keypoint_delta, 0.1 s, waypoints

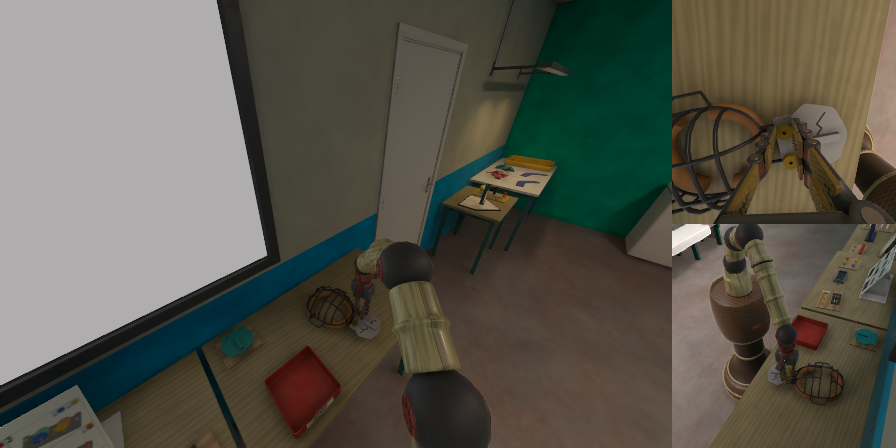R 114 860 665, 0 100 0, 74 0 -67, 24. Base. Camera 1770, 0 52 86, 100 0 0

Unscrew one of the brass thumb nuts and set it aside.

R500501500477499486522499515 B501501500
